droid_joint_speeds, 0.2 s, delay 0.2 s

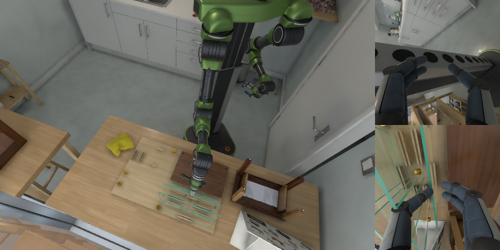R joints 25 17 93 -10 -71 -165, 573 -465 969, 0 0 -100, -77 63 0, 15, tips 0 -17 145, 12 15 146, -12 15 146. L joints -8 -52 136 0 -106 -150, -12 188 953, -84 -21 -50, 42 33 -84, 41, tips 0 30 146, 12 -29 146, -12 -29 147. Torso joints 716. Base. Camera 815 -663 2038, -50 24 -83, 34 94 6

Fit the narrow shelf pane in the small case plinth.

[0.00, -0.02, -0.10, -0.01, 0.12, 0.02, 0.88, 0.000, 0.000, 0.000, 0.000, 0.000, 0.000, 0.000, 0.000, 0.000, 0.00, 0.00, 0.00, 0.00, 0.00, 0.00, 0.68, 0.000, 0.000, 0.000, 0.000, 0.000, 0.000, 0.000, 0.000, 0.000, 0.000, 0.000, 0.000, 0.00]
